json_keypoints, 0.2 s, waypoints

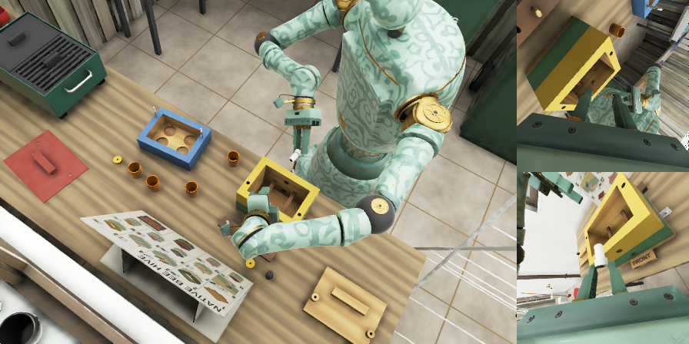R 391 140 183, 28 81 -52, 41 -59 -70, 22. L 547 277 216, -42 -66 -62, -4 -67 74, 36. Base. Camera 754 658 1175, -19 -43 -88, -95 30 7
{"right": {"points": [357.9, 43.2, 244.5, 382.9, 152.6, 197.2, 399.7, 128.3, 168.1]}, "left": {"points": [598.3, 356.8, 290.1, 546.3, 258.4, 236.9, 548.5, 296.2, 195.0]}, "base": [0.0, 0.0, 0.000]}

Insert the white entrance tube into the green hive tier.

{"right": {"points": [348.1, 46.3, 198.9, 376.5, 145.7, 137.0, 386.0, 133.2, 124.5]}, "left": {"points": [592.4, 384.5, 274.3, 549.6, 303.0, 192.3, 559.1, 349.0, 161.0]}, "base": [0.0, 0.2, -0.001]}
